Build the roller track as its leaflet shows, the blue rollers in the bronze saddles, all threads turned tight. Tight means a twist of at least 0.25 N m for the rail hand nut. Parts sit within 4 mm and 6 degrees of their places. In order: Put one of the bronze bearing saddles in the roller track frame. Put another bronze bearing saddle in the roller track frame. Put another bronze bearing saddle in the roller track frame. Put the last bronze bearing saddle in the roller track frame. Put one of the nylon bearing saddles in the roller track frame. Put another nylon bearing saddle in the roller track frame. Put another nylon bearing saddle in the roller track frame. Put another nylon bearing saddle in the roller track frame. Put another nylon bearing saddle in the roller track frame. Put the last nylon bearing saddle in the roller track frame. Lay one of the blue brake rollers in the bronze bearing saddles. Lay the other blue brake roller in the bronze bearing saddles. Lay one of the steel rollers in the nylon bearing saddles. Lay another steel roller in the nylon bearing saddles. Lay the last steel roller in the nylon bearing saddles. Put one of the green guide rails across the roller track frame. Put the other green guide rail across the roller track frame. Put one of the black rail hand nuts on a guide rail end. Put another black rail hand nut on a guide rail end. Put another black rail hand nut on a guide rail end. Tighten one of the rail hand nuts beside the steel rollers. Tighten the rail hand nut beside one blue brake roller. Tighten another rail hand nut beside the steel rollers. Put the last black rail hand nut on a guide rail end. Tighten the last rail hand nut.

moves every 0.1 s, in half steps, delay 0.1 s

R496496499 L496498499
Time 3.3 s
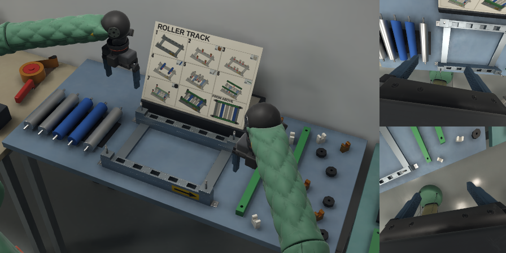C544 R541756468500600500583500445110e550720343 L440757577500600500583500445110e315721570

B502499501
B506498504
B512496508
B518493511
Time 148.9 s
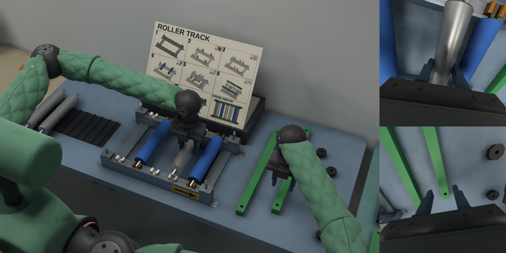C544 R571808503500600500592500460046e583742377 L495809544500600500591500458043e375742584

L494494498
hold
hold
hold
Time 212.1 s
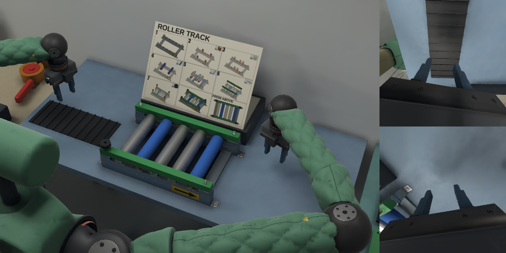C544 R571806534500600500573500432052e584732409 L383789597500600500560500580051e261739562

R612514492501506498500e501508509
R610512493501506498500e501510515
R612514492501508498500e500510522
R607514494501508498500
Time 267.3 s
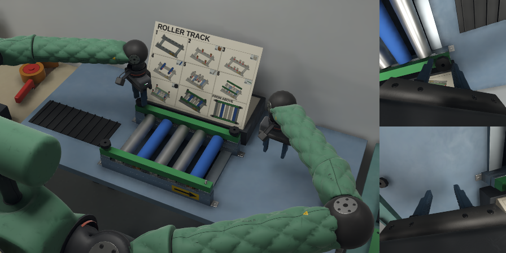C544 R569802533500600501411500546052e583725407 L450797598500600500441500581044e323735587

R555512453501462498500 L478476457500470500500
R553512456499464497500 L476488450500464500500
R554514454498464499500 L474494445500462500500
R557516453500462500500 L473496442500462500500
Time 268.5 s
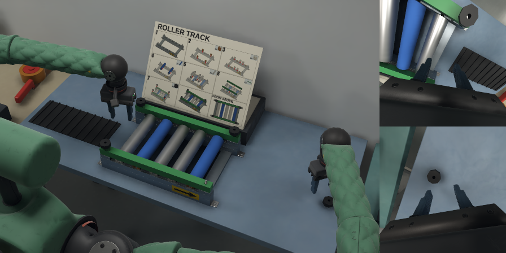C544 R605813503500600500406500466052e583741379 L436791566501600501402500517052e310728584

R517500485500488500500 L472494444499462502500
R505498493 L472496444499462502500e496488499
L473498442498462499500e497488497
L475496443498464499500
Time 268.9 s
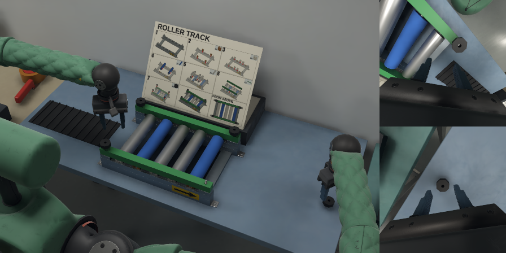C544 R610814499500600501410500456052e583743375 L430790554500600501401500489052e307726582

L477494448500468500500
L480496458500474500500
L486498475500484500500
hold
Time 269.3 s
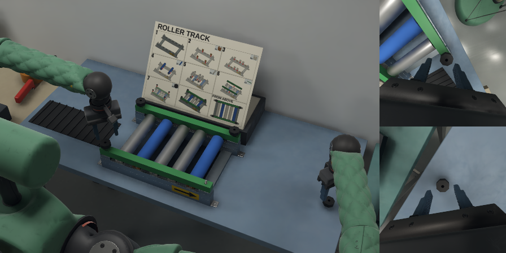C544 R610814499500600500410500456052e583743375 L426790544501600501406501466052e306724582

hold
hold
hold
hold
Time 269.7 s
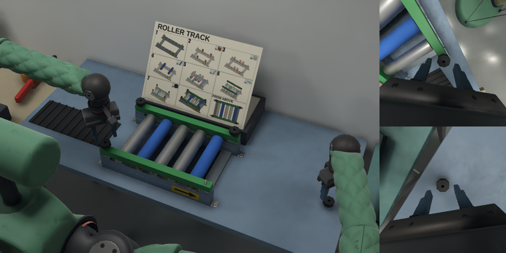C544 R610814499500600500410500456052e583743376 L425790543500600501407501464052e306724581

R496506499500512500500 L493518502498504499500
R496516499498526499500 L489538502498506499500
R497522501499530497500 L490544503
R497524501501528498500 L495534502
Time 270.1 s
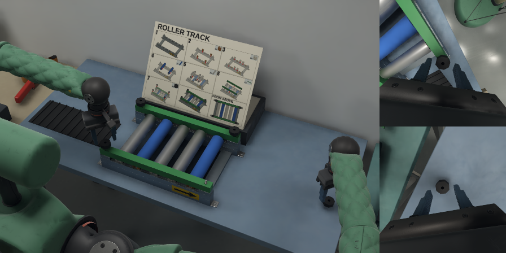C544 R610817499500600500405500467052e583743376 L424795543500600500406500466052e305727582

R499526497500516500500 L498522499
R499526497500506500500 L497510497500500500460
R496518499 L496500499500500500460
R496508499 L496498499500500500460
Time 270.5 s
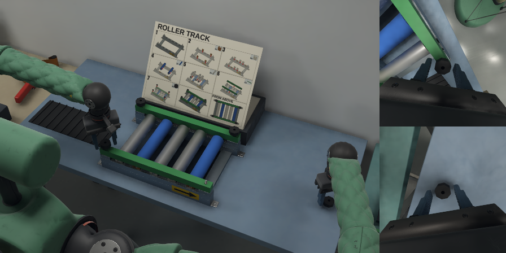C544 R610823499500600500403500477052e583745377 L424800543500600500406500466052e305730582

L498498499500500500460e507498503
L498498499500500500490e510496502
Re503490520 L498498499500500500490
R498496499500500500460 L498498499500500500490
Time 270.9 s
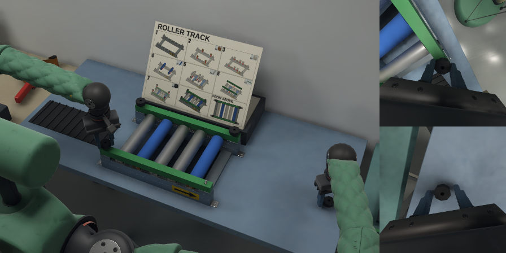C544 R610824499500600500403500477052e583745377 L424800543500600499406500466034e305729582

R498496499500500500460
R498498499500500500460
R498496499500500500460
hold
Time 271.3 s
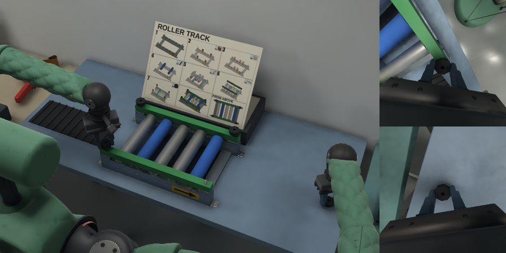C544 R610824499500600500403500477034e583744377 L424800543500600499406500466034e305729582

hold
R496494499501498498500
R487482499501492498500
R475470499500482500500
R460468499500474500500
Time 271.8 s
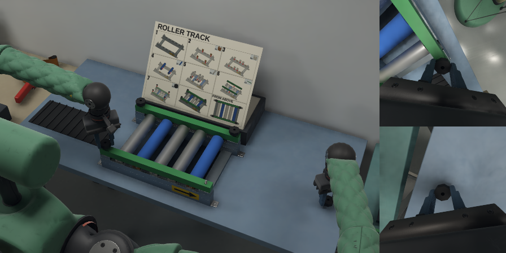C544 R609822499501600500404501473034e583744377 L424800543500600499406500466034e305729582

R448472501500468500500
R446476501500464500500
R444478502499462502500
R444480502499462502500
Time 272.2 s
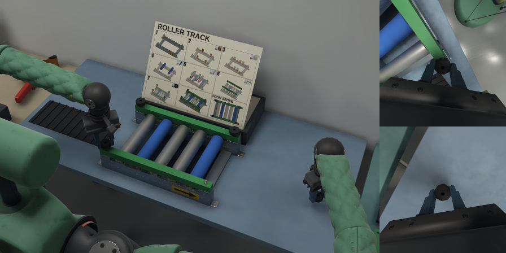C544 R599817499501600500413501451034e583744375 L424800543500600499406500466034e305729582

R445480503500462500500
R444478500500462500500
R444478500498462499500e502488511
R446480501498462499500e502486516
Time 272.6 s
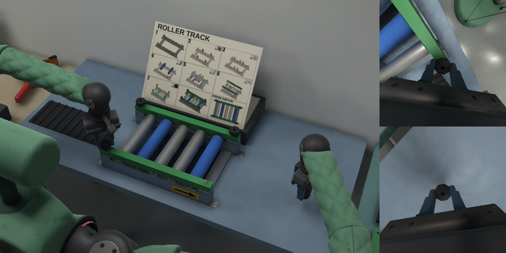C544 R587814500501600500430501429034e582744374 L424800543500600499406500466034e305729582

R445480503499462502500e502488516
R444480502499462502500
R444478502500462500500
R446478501500464500500
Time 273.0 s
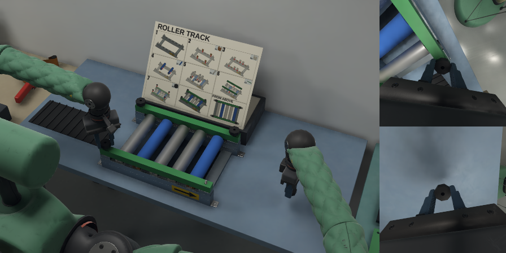C544 R576810501501600500453500412034e582742374 L424800543500600499406500466034e305729582

R446480501500464500500
R446480501500462500500
R446478501500462500500
R444478502499462502500
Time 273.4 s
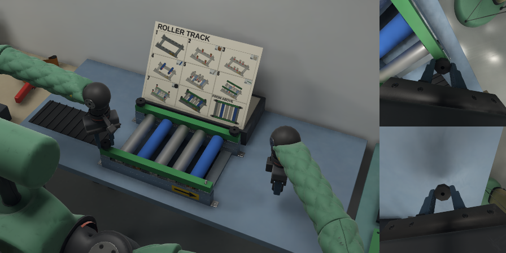C544 R565807501501600500479500402034e583741376 L424800543500600499406500466034e305729582

R446480501499464502500e502482529
R446480501500462500500
R444478500500462500500
R444480500498462499500
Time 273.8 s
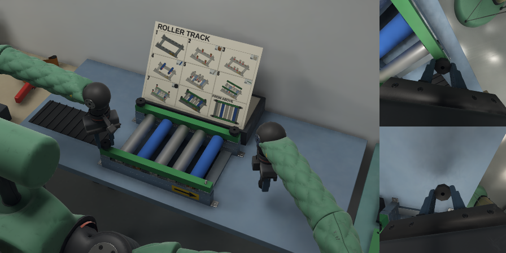C544 R554803501501600500506500400034e583739378 L424800543500600499406500466034e305729582

R445480503498462499500
R445480503500462500500
R446480501499464502500
R444480500499462502500e502478529
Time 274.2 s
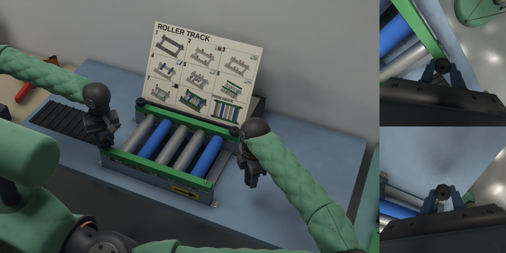C544 R543799502501600500533500406034e583737382 L424800543500600499406500466034e305729582

R444480500500462500500
R445478503500464500500
R446480501500462500500
R444480500500462500500
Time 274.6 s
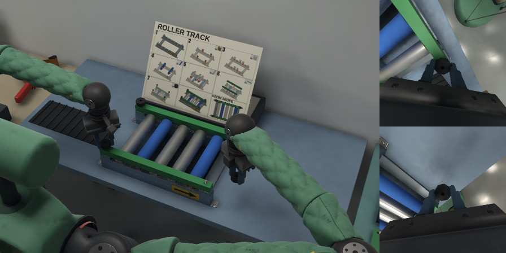C544 R532796502501600500558499419034e583733387 L424800543500600499406500466034e305729582

R444480500500464500500
R444478502499462502500
R446480501499462502500e496476544
R446482501500462500500
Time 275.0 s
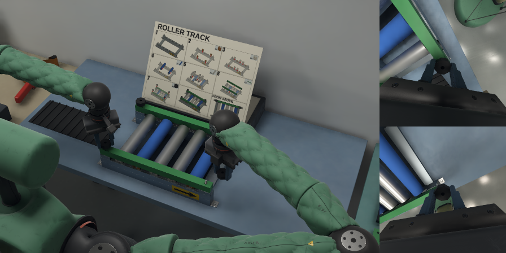C544 R521792503500600500578500438034e583730393 L424800543500600499406500466034e305729582

R450486502500464500500
R455496500500468500500
R463506501500474500500
R477522500500486500500
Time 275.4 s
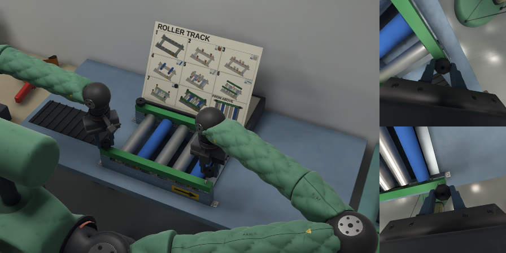C544 R511791503501600500591499459034e583726400 L424800543500600499406500466034e305729582

R487532499
R494524498
R496510499
R498500499500500500500
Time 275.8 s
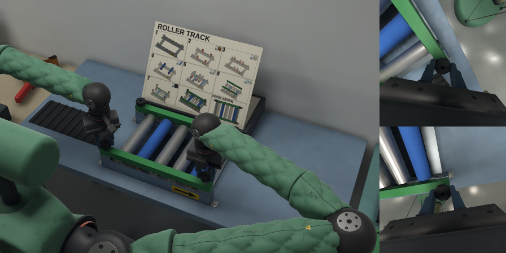C544 R509796503501600500593499463034e583728403 L424800543500600499406500466034e305729582

hold
hold
hold
R498500499
R497504501e500496511
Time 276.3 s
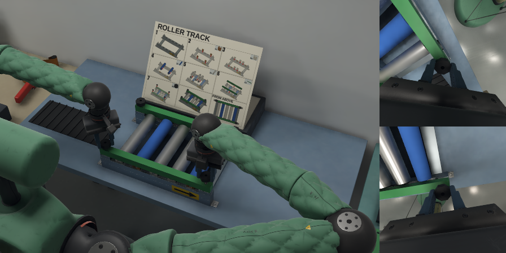C544 R509796503500600500593499463034e583728403 L424800543500600499406500466034e305729582

R497506501e499496513
R498504499
R496506499
R496506499
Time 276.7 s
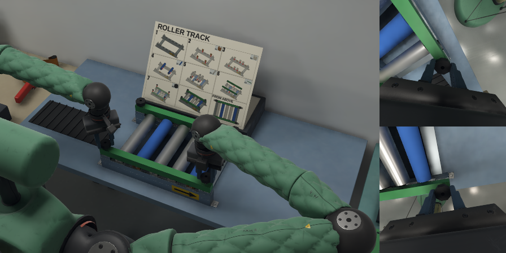C544 R509798504501600500593499463034e583727403 L424800543500600499406500466034e305729582

R498506499
R498506499
hold
R496496499
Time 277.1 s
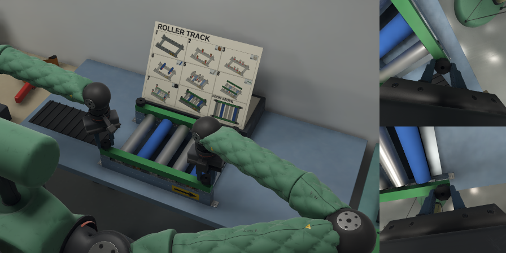C544 R509800504500600500593500463034e583728403 L424800543500600499406500466034e305729582

hold
hold
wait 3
R496496499500542500500 L498498499500544500500
R496496499500582500500e498494510 L498498499500588500500
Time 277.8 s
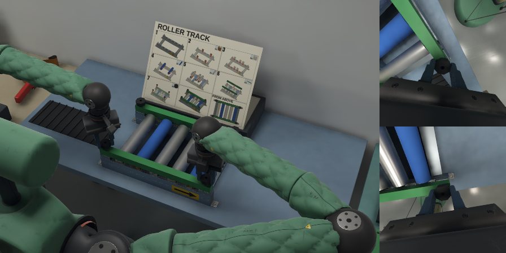C544 R509800504500600500592500460034e583728403 L424800543500600499405500469034e305729582

R496496499501600498500 L498498499501606498500e506514502
R496498499501600498500 L498498499501608498500
R496498499501606498500 L498498499501612498500
R496498499501604498500e500496511 L498498499501612498500e503516503
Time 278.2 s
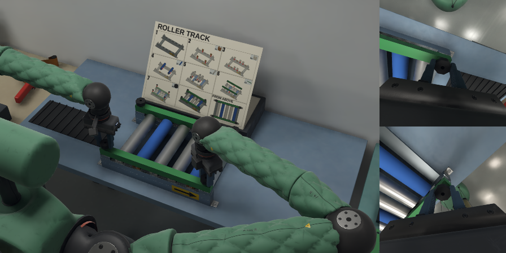C544 R509800504500600500542500409034e583727403 L424800543500600499410500544034e305731583

R496498499501602498500 L498498499501608498500
R496498499501602498500e497490514 L501498498501610498500
R496498499501604498500 L501498498499612497500e506516502
R496498499501600498500 L501498498499608497500
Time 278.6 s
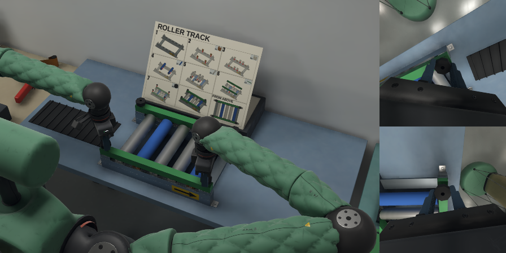C544 R509800504500600500469500405034e583727403 L424800543499600500468500595034e305734583

R496498499501602498500 L501498498499610497500e501514503
R496498499501602498500 L499498497499610497500
R496498499501602498500e499494513 L500498496499608497500
R496498499501604498500 L500498496499612497500
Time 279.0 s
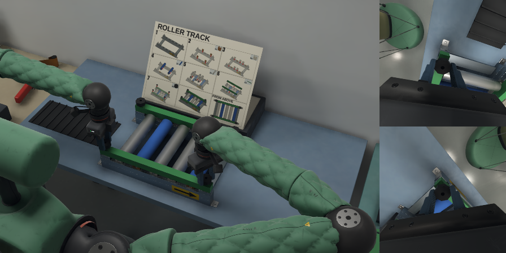C544 R509800504500600500412500452034e583726403 L424800544500600500545500589034e305735583

R496498499501602498500e497488514 L500498496499610497500e501514503
R496498499501602498500 L500498496498612499500
R496498499501604498500e497490514 L500498496498612499500
R496498499501602498500 L500498496498608499500e501514503
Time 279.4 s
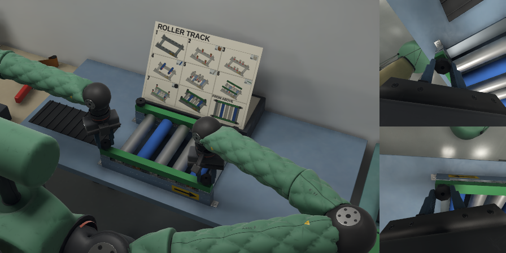C544 R509800504500600500403500524034e583725403 L424800544500600500596500529034e305737584

R496498499501602498500 L498498495498610499500
R496498499501600498500e499492515 L498498495498610499500e501514503
R496498499501602498500 L498498495498610499500
R496498499501604498500e496488516 L498498495498610499500
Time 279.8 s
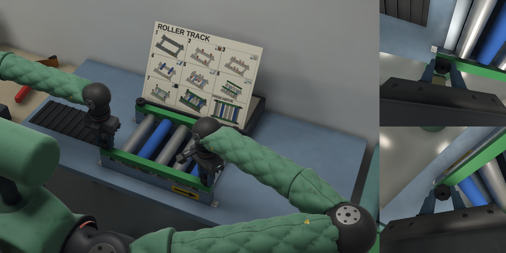C544 R509800504500600500445500584034e582723403 L424800544500600500588500453034e305739584

R496498499501604498500 L498498495498612499500e504514501
R496498499501600498500 L498498495498608499500
R496498499501604498500 L497498497498612499500
R496498499501596498510e499492515 L497498497498604499510e504512501
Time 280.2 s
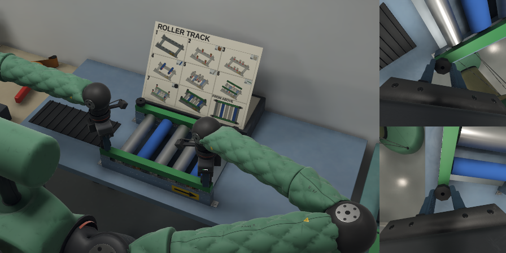C544 R509800504500600500517500599034e582722403 L424800544500600500528500404034e305741584

R496498499498562499500 L497498497500566500500
L497498497500526500500
R500498500501504498500
R500496500501492498500 L498498499497492501500
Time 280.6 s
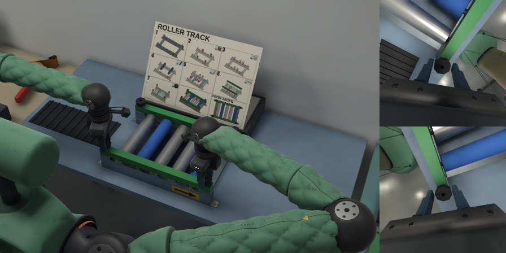C544 R509800504500600499552500586044e582721404 L424800543500600500488500401044e305742584

R499496497500456500500 L496498499498454499500
R496496499500416500500e501506509 L496498499500414500500e502498501
R496498499500396500500 L496498499500396500500
R498496499500390500500e500504511 L498498499500392500500e505494498
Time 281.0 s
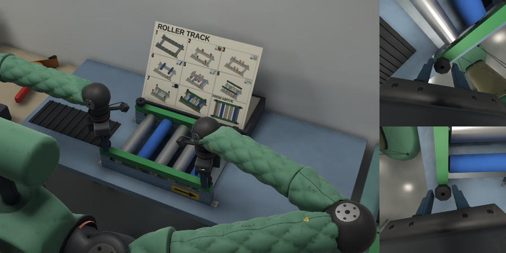C544 R509800504501600500513500599044e582722404 L424800543500600500529500404044e305742584

R498498499500392500500 L498498499500392500500
R498496499500392500500e501506509 L498496499500392500500
R496498499498390499500 L498496499500390500500
R496496499500390500500e500502511 L496498499500390500500e503494499
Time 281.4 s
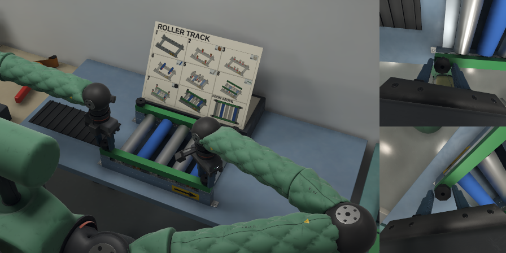C544 R509800504500600500439500579044e582723403 L424800543500600500589500454044e305740584

R496498499500390500500 L496498499498390499500
R498496499500392500500 L498498499498392499500e500496500
R498498499498392499500 L498498499500390500500
R498496499500390500500e500504511 L498498499500390500500e505492498
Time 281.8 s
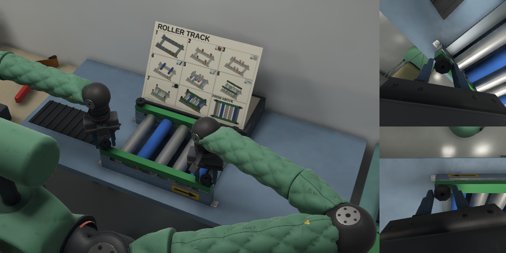C544 R509800504501600500401501511044e583725404 L424800543500600499595500531044e305739584

R496498499500390500500 L496496499500392500500
R496496499500390500500e502504507 L496496499500390500500
R496498499498392499500 L497498497500392500500
R498496499500392500500e501504509 L498498499500392500500e504494500
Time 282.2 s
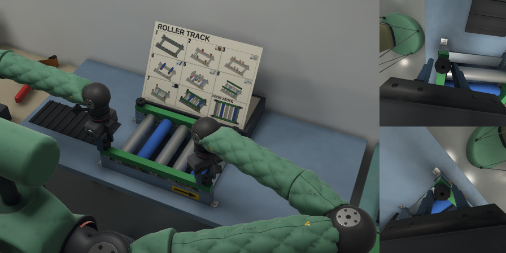C544 R509800504501600500423501437044e583726404 L424800543500600500544500590044e305737583

R498498499500390500500 L498498499500390500500
R498496499500394500500e501504509 L498498499500392500500e504492500
R498498499498392499500 L499498497498390499500
R498496499498390499500e500502511 L496496499500392500500e502492501
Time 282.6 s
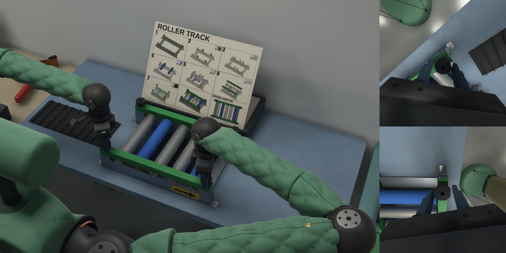C544 R509800504501600500491500400044e583727403 L424800543500600500466500594044e305735583

R496498499500392500500 L496498499499394502500
R496496499500392500500e501504509 L498498499500392500500e504490500
R499498497498394499500 L498498499500392500500
R498496499498392499500e499500513 L498496499500392500500
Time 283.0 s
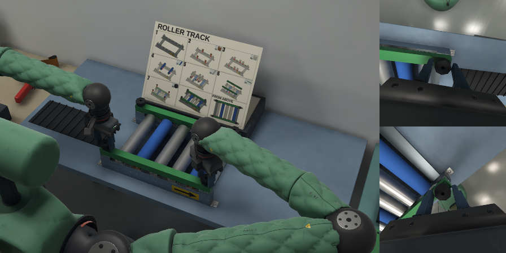C544 R509800504501600500565500424044e583728403 L424800543500600500409500542044e305732583

R498496499500390500500 L496498499500392500500e504494500
R498496499500390500500 L496498499500390500500
R496496499498394499500 L498498499500392500500e506494500
R496498499498400499500 L498498499500400500500
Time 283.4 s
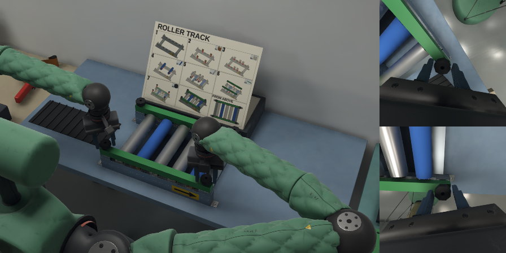C544 R509800504501600500600499493044e583729403 L424800543500600500407500464044e305730583

R498498499500434500500 L498496499500436500500
R498498499500476500500 L496498499500476500500
hold
R496496499500500500460 L496498499500500500460
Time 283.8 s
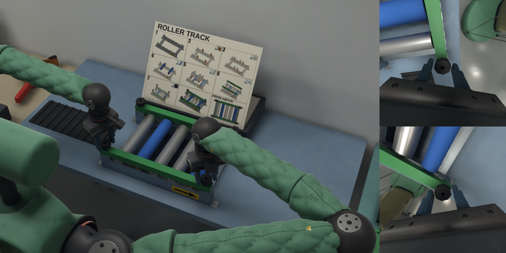C544 R509800504501600500595499532044e584730403 L424800543500600500427500431044e305729582

R496496499500500500460 L498498499500500500460
R498496499500500500460 L498498499500500500460
R498498499500500500463 L497498497498502499490
R496498499e498494510 L497498497498502499490
